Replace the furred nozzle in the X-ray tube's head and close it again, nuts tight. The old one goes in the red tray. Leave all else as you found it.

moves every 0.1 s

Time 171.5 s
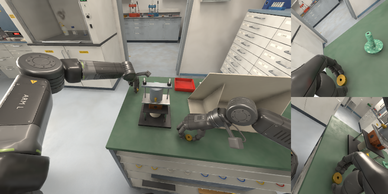C540 R543611310500600499407500538031t515524624i524570625m506570625r490540566l479539559e622569250 L482611397500600500492500400029t515475624i524432625m507431625r490460566l479461559e423538323 E518537

Rt500504500i500495500m500496500 Lt500496500i500505500m500505500
Rt500504500i500495500m500496500 Lt500496500i500505500m500505500
Rt500499500i500495500m500496500 Lt500501500i500499500m500505500
Ri499500500m500498500 Lt500495499i499502499m500501499
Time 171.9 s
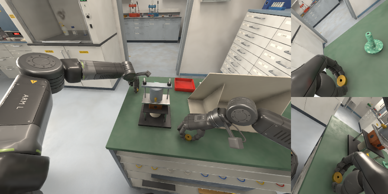C540 R543611310500600499408500538023t515526625i524564626m506565625r490540566l479539559e622569250 L482611398500600500492500400024t515475625i524435626m507436626r490460566l479461560e423538323 E518537

Rt500507498i499497499r500501499 Lt501489497i499504498m500503498r500500497l500499498
Rt501514497i499496499m500498499r500500497l500501498 Lt501487497i499505499l500500497
Rt501517496i499493498m500496498l501500497 Lt501489497m499504498r500500497
R500495499m500494498r500500497l501501497 L500495499i499506499r500500497l501500497
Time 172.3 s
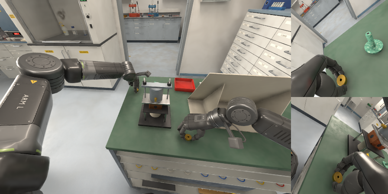C540 R543611310500600499408500538021t515528624i524565626m506565625r490540564l479539558e622569250 L482611398500600500492500400022t515472624i524435625m506435625r490460563l479461557e423538323 E518537

R500488499i499491497m500493497r500500497l501501497 L500488499r500500497
R500474499500502500500r500500497 L501476498500502500500t500491498r500500497l501499498
R500459499500505500500r500500497l500500498 L501462496500506500500r500500497l500500498e493484493
R499446500500509500500i499492498r500500497l500500498 L503451489500511500500e489480491
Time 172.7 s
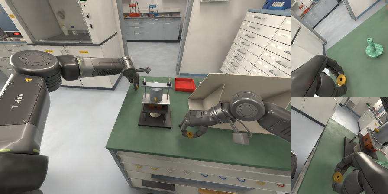C540 R543602310500600499409500540021t515528624i524564625m506564625r490540560l479540554e622565251 L482603397500600500489500401022t515472624i524435626m506436625r490460560l479460554e421535321 E518537

R498437502501514500500 L506445479500515500500t501489498i499507498m500505499r500499497l500500498e485477488
R495435504500517500500r500501498l500501498 L509448469500519500500t502488497l500499498e480479485
R493436508500519500500 L511453462500522500500t502486496i499508497m500506498
R489442514500520500500 L511459459499523500500r499499499l500499499
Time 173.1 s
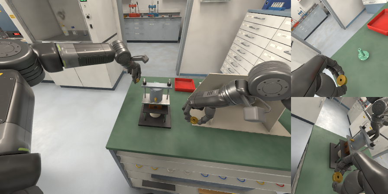C540 R542579312500600500419500559021t515528624i524564626m507564625r491541558l479541552e621553254 L485584387500600501466500406021t515472624i524435625m506436625r490459557l479460552e413527316 E518537

R484450522500521499500t502514496r499501499l500501499e481462523 L512462458499524500500i499508498l500499499
R479454528500521499500 L512462458499525500500r500499499
R475454531500521500500 L512462457500525500500
R471456533501519500500r500501499 L512461457500524500500
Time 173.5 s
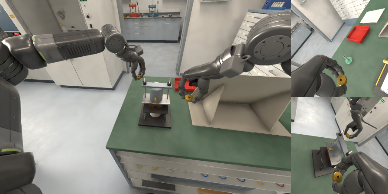C540 R535560322500600499438501578021t515528624i524564626m507564625r490541557l478542551e612538264 L489569371499600500438500421021t515472624i524435626m506436625r490458556l478459551e407524311 E518537

R470460538501518500500 L513460456500524500500r499498499e494491492
R472470538501515500500 L513461456499522500500e496489492
R478482535501511500500 L513461457499519500500e499488493
R485494526501506500500 L513466460499515500500e500491495
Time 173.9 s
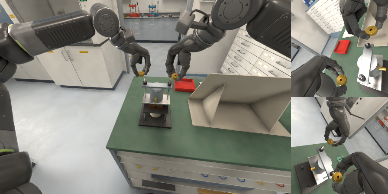C540 R525549335500600500454500589021t515528624i524564626m507564625r490542556l478542551e597528275 L493557357500600501420500440021t515472624i524435626m506436625r490457556l478459551e405520308 E518537

R493504514 L512474466500510500500e501490495
R498508504500501500500 L509487475500506500500e500495497
L505499485
L502505494499501500500
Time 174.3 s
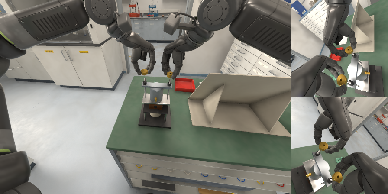C540 R522550341500600499458501591021t515528624i524564626m507564625r490542556l478542551e593528277 L497549345499600501413500451021t515472624i524435626m506436625r489457556l478459551e404518307 E518537

R500499499501500500500 L500504498
hold
hold
hold
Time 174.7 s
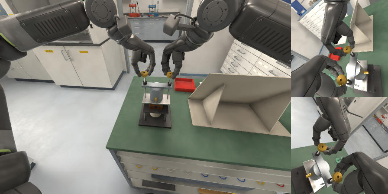C540 R522550341500600500458500591021t515528624i524564626m507564625r490542556l478542551e594528277 L497550345500600500412500452021t515472624i524435626m506436625r489457556l478459551e404518307 E518537

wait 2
R501499498 L501499499
L502499499
Li498509497
hold
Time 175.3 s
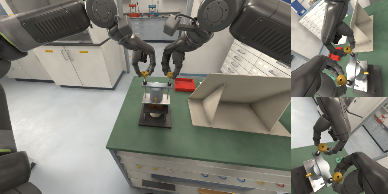C540 R522550341500600500458500591021t515528624i524564626m507564625r490542556l478542551e594528277 L497550345500600500412500452021t515472624i524435626m506436625r489457556l478459551e404518307 E518537

hold
R502501498499500501500 L501501498500500499500
R502503498 L500503498499500498500
R502503498499500501500
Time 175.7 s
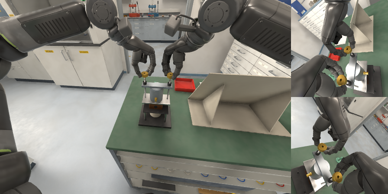C540 R522551341500600499458501591021t515528624i524564626m507564625r490542556l478542551e594529277 L497551345501600500413501452021t515472624i523436625m506436625r489457556l478459551e404519307 E518537

hold
L501499498
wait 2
R500501499 L501501498
R500502499500499500500 L501502499500499500500
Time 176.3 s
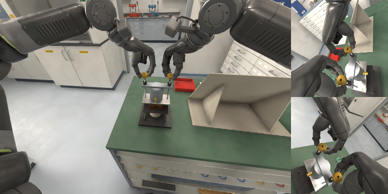C540 R522552341499600499458501591021t515528624i524564626m507564625r490542556l478542551e594529277 L497552344501600499412501452021t515472624i523436625m506436625r489457556l478459551e404520307 E518537

L501502499
R501500498
R501499498
hold
hold
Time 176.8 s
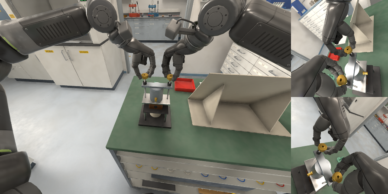C540 R522552341499600499457501590021t515528624i524564626m507564625r490542556l478542551e595530277 L497553344501600499413501451021t515472624i523436625m506436625r489457556l478459551e403520307 E518537

R500502499 L500501498
R500505499 L500505498
R501507498 L501507499
R501506498500503500500 L501506499500503500500
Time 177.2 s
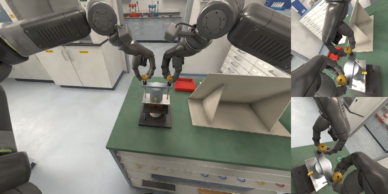C540 R522554341499600499457501590021t515528624i524564626m507564625r490542556l478542551e595531277 L497554344501600499413501451021t515472624i523436625m506436625r489457556l478459551e403521307 E518537

R501504498499520500500 L501503499501520501500
R500501498499538500500e486478500 L500501498501538500500e507516513
R500499498500550499500 L500500499501549500500
R500499498500553499500 L500500498500553499500t501487497m501504499
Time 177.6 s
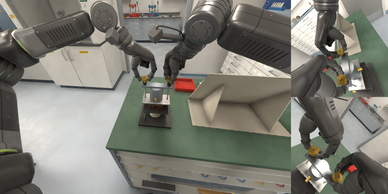C540 R522556341499600498487502599021t515529624i524564626m507565625r490542556l478542551e591525277 L497556345501600499402501480021t515472624i523435625m506437625r489457556l478459551e405526311 E518537

R501500498500553499500 L500500498501553500500e532514523
R501499498499550499500 L500500498501550499500
R501499498499534499500 L500500498501534500500
R501499498500516499500 L500500498500516500500
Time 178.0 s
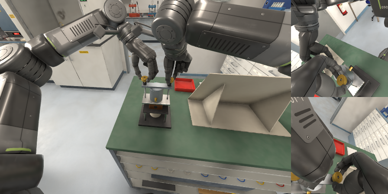C540 R522555341498600498552502586021t515528624i524564626m507564625r490542556l478542551e577518280 L497556344502600499411502545021t515472624i523435625m506436625r489457556l478459551e417531319 E518537

R501499498
hold
hold
R500499498500498500500t501507499i499496499m500497500 L500499499500497501500t501493499i499505499m500503499
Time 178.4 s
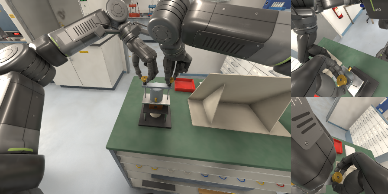C540 R522555341499600499558502582021t515528624i524564626m507564625r490542556l478542551e576518280 L498556344502600499415502552021t515472624i523435625m506436625r489457556l478459551e418531319 E518537

R500499498500495500500t500501500i500500501m500499500 L500499499500494501500t501500500i500500501m500501500
R501499498500490500500t500499500i500501500m500501500e508500497 L500499498501489501500t500501500i500499500m500499500
R501499498500482500500t500498500i500501500m500502500 L500499498501483501500t500501500i500498500m500498500e486494492
R501499499500468501500i500502499m500502499 L500499499500468501500t500502500i500498500m500498500
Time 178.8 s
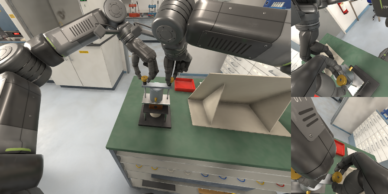C540 R522555341499600499547501588024t515527624i525566626m507566625r490542556l478542551e579518279 L497556344501600499409501540025t514474624i523434626m506434626r489457556l478459551e415530318 E518537

R500499499500454501500t500497500i500502500m500503500 L500498499500454500500t500503500i500497500m500497500
R501499499500445501500i500503500m500504500 L500498499500444500500i500497500m500497500e470485477
R501498498501443501500i500504500m500502500r500499501l500499501 L501498498500443500500i500498499
R502498498501444502500m500501500r500497503l500500503 L501498498499444500500m500498500r500502504l500500502e489471478
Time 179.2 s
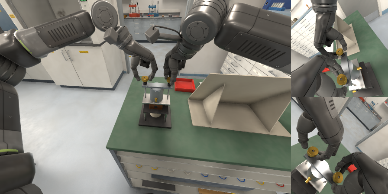C540 R522555341500600498483502598031t515524624i525569626m507570625r490542556l478542551e592527277 L497556345500600499403500476031t514476624i523430625m506431626r489457556l478459551e404524310 E518537

R502499499501444502500i499501499r500499506l500499503 L502498498499444500500l500501503
R502499500501445502500r500499505l501498506 L502498498499445500500r500502507l501502506
R501499500501444501500e490522512 L501499499500444500500r500500504l500501503
R500499499501444501500r500500502l500500503 L501499499500444500500r500500504l500500502
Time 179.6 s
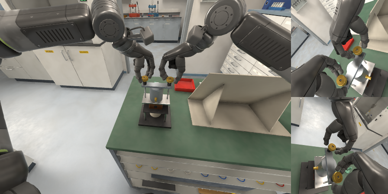C540 R522555341499600498421501561031t515524624i524570625m507570625r490540562l479539557e594538280 L497556344501600499444499417032t514476624i524430625m506430626r490459562l478460556e406512304 E518537

R500499499501443501500r500500502l500500502 L501498499500443500500l500500502e541462494
R500500498501442501500r500500502 L501499499499442501500r500500502
R501500499501444501500r500500502 L501498499499443501500r500500502e554470496
R500499498501459501500 L501498498500459501500l501500502
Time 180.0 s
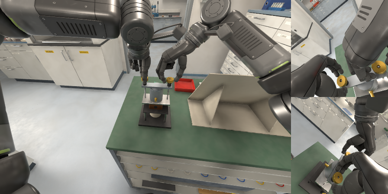C540 R522556341499600498400499491031t515524624i524570625m507570625r490540565l479539559e580541287 L497556345501600499516499401032t514476624i524430625m506429626r490459565l478460558e423499302 E518537

R500499498501479501500 L501499498500479500500r500501501
Rr500500501 L500499498
hold
hold
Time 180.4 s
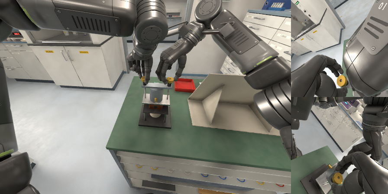C540 R522556341498600498404498473031t515524624i524570625m507570625r490540566l479539559e574540289 L497556345501600499534499406032t514476624i524430625m506429626r490460566l479460559e429497302 E518537

Rt500505500i500497500m500496500 Lt501495500i500503501m500505500
Lm500506500
Rt500505500i500496500m500496500 Lt501495500i500504500m500506500
Rt500499500i500496501m500496501 Lt500501500i500506500m500506500
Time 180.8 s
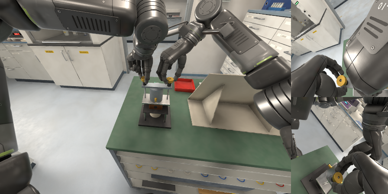C540 R522556341499600498404498473025t515526625i524567625m507566625r490540566l479539559e574540289 L497556345501600499533499406025t515474625i524433626m506435626r490460566l479460559e428497302 E518537

Rm500496500 Lt500501500i500506500m500501500
Ri500495500m500501500 Li500506500m500501499
Ri500493499 Lt501491498i500502499m500504498
Rt500504499i500498499m500498499 Lt502485496i499503498m500507497r500500497l500500498
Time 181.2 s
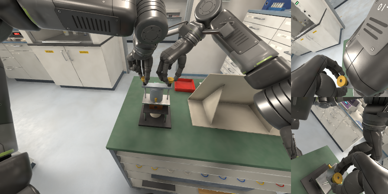C540 R522556341499600498404498473025t515524625i524563626m507566625r490540566l479539559e574540289 L497556345501600499533498406023t515474625i524436626m507436625r490460566l479460559e429497302 E518537

Rt500510498i499496499m499494499r500501499l500500499 Lt502484496i499504498
Rt501515497i498494498m499492498r500500497l500500497 Lt501486497i499505498m499507498r500500497l501500497
R501499499500508499500t501514497i499493498l501500497 L501499499501509501500i499506498r500500497
R501499500500528499500t501512497r500500497 L501499499501529501500l501499498
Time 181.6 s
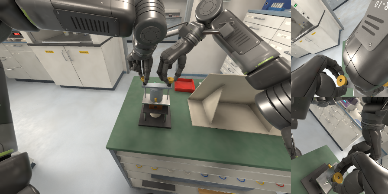C540 R522556341499600498402499480021t515527624i524563626m506564625r490540563l479539556e575540288 L497556345501600499526499404021t515472624i524436625m506437626r490460562l479460556e428497302 E518537

R500499500501547498500t501512497r500500497l501501498e546504483 L500499499501549500500m500507497r500500497l500500498e455523502
R501499501501558499500t501514496i498492497m500492497r500500497l500501498 L500499499501559500500t501486496l500500498
R500498501502559499500t500516495i498491497r500500497l500500498 L500499499501561500500t501485496i499507498m500508497r500499497l500500498
R501498500501557500500m500491496r500500497l500500498 L501499499501559500500t500483495i499508498m500509497r500499497l500499498e463538507
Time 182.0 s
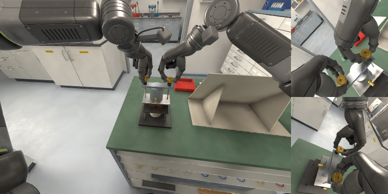C540 R522556341501600499413501550021t516527624i524563625m506564625r490540560l479540554e591540282 L497555345500600500453500412021t516472624i524436625m506437625r490459559l478460553e411508304 E518537

R501498500501556500500t500517495l500501498 L501499499500558500500m500509496l500499498e474542512
R501498500501556501500r500501498l500501498 L501499499500557500500t499483495r500499498l500499498e486551521
R501498500501557500500t500515496i498492498m500493497 L500499499500559500500e498560529
R501498499501557500500t501517495m500492497r500501499l500501499 L500499499500560500500
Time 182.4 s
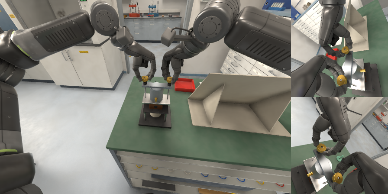C540 R522556341501600499469501595021t515527624i524562625m507563625r490541558l479541552e595530277 L498555345499600500405499469020t516472624i524436625m506437625r490459556l478459551e405526311 E518537

R501498499501558500500r499501499l500501499 L500499499500561500500r500498499
R502499499501559500500m499492497e464470505 L500499499500562500500
R501499499500556500500t501515496m499493497r500501499 L500499498500559500500
R501498499500538500500t500512497i499494498m499494498r500501499 L500499498500539499500
